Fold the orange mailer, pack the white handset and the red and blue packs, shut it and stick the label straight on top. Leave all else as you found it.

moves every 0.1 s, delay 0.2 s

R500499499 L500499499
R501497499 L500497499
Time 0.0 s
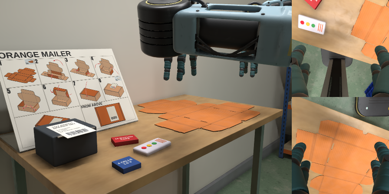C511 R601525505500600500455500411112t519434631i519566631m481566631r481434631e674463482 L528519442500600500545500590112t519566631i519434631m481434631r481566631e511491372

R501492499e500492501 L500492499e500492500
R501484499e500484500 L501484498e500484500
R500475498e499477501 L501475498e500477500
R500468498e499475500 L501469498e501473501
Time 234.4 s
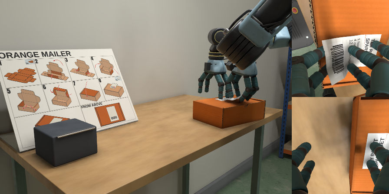C511 R570547515497600504551505414099t519443631i519558631m481558631r481443631e648490507 L587545487492599513449485585029t518520631i519475631m481479631r481521631e560500411

L510497481497500499500
L511495480501500501500
Ri500495502m500497501 L509496485
Rm500497501 L505498492501500501500i500501500
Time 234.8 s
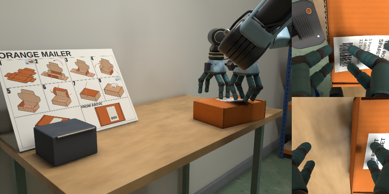C511 R570547515497600504551505414099t519443631i519558631m481558631r481443631e648490507 L590545482499600501449498586026t518521631i519479631m481479631r481521631e561500412

Rm500496501
Ri500495501
Ri500494501
hold
Rm500496501
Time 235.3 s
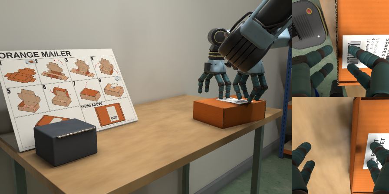C511 R570547515497600504551505414099t519443631i519558631m481558631r481443631e648490507 L592544479498600503449497586025t518521631i519479631m481479631r481521631e560501409

L499500500
Rm500496501 L498501500
hold
hold
Ri500494502
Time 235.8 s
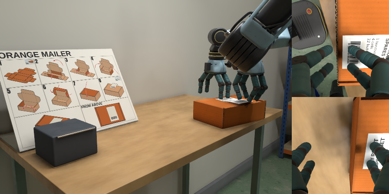C511 R570547514497600504551505414098t519443631i519558631m481558631r481443631e648490507 L591544479498600503449497586025t518521631i519479631m481479631r481521631e560501410

hold
Rm500495501
L501501498503500502500t500506500i500494500m500494500r500506500
Ri500493501 L502504496508500505500
L503507495511500507500
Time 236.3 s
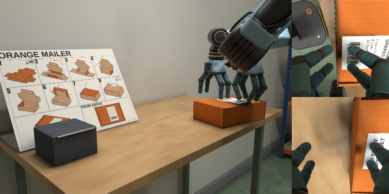C511 R570547514497600504551505414099t519443631i519558631m481557631r481443631e648490507 L591545479498600503449496586025t518521631i519479631m481479631r481521631e560501409

L503509495512500507500r500502500
L502508496509500505500
L501508497
L501507499
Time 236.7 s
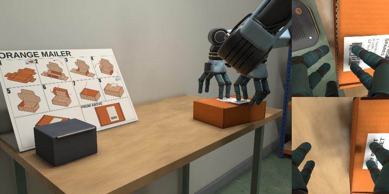C511 R570547514497600504551505414098t519443631i519557631m481557631r481443631e648490507 L592547478491598515450482584037t518526631i519474631m481474631r481526631e559503405

L500506500
R501500500i500493502 L500505500
R501493499
R503488495i500494502 L499497498502500501500
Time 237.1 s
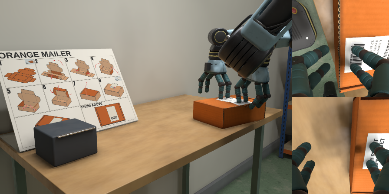C511 R570547514497600504551505414098t519443631i519557631m481557631r481443631e648490507 L592549478489598518450479584037t518526631i519474631m481473631r481526631e559504403

R507485489i500497501m500499501 L496487497506500503500
R512488481i500504499m500503500 L491479493510500505500
R515494476 L485476489511500506500
R514501478i500505499m500503499 L474480484510501505500
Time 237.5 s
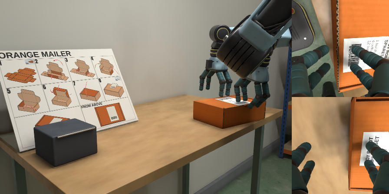C511 R571544513496600506551507414092t519443631i519551633m481554632r481443631e650490508 L591547478487597521450475583037t518526631i519474631m481473631r481526631e558504402

R509507485i500503499 L462485480509501503500
R504511492 L453490477508501502500
R502514496 L448492475507501501500
R501512497 L447493474507501501500
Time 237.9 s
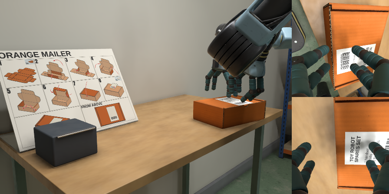C511 R576544506496600506551507414097t519443631i519556631m481557631r481443631e654493508 L581540473483593533453462580037t519526631i519474631m481473631r481526631e550502394

L447493474507501501500
R501497499 L448493473507501502500
R501487499 L447494473507502502500
R502477500 L457494478506501501500
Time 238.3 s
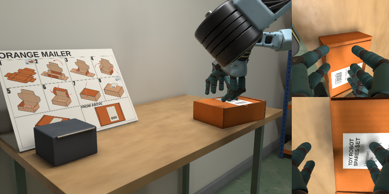C511 R576547505497600506551507414097t519443631i519556631m481557631r481443631e654494508 L563538465482589542454455577037t519526631i519474631m481473631r481526631e540495376

R504470501500500501500 L474496487
R513471503498500502500 L490498495
R525474506496499503500
R538478509493499505500
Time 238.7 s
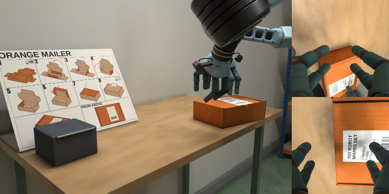C511 R576540505496600506551507414098t519443631i519557631m481557631r481443631e654492509 L549536458482586547455450574037t519526631i519474631m481473631r481526631e536485360

R549480511491499506500
R555480512490500508500
R557481513490500508500
R547485510492500506500
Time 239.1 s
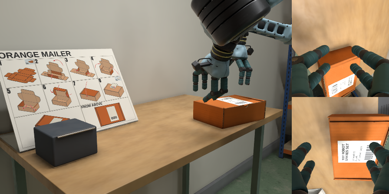C511 R589532508489599498551504414098t519443631i519557631m481557631r481443631e667491514 L549536458482586547455450574037t519526631i519474631m481473631r481526631e536485360

R529491506495499503500
hold
R503499501
hold
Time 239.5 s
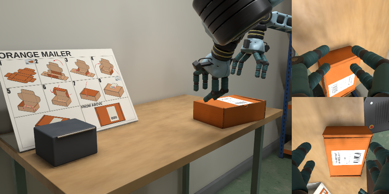C511 R602527511482598491551501414098t519443631i519557631m481557631r481443631e687487516 L550536458482586547455450574037t519526631i519474631m481473631r481526631e536485360

hold
hold
hold
L502499498
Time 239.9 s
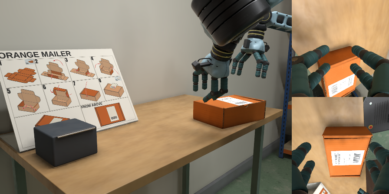C511 R603527511482598490552500414098t519443631i519557631m481557631r481443631e688487516 L549536458482586547455450574037t519526631i519474631m481473631r481526631e536485360

hold
hold
hold
hold
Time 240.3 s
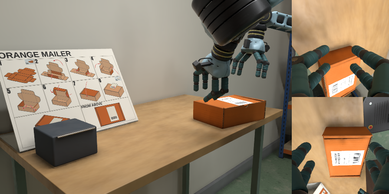C511 R603527511482598490552500414098t519443631i519557631m481557631r481443631e688487516 L550536458482586547455450574037t519526631i519474631m481473631r481526631e536485360

hold
hold
hold
hold
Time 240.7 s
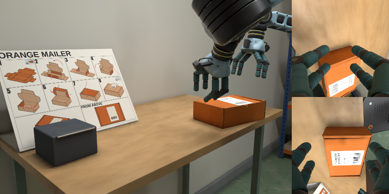C511 R603527511482598490552500414098t519443631i519557631m481557631r481443631e688487516 L550536458482586547455450574037t518526631i519474631m481473631r481526631e536485359

hold
hold
hold
hold
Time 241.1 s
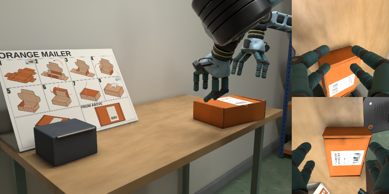C511 R603527511482598490552500414098t519443631i519557631m481557631r481443631e688487516 L550536458482586547455450574037t519526631i519474631m481473631r481526631e536485359

done
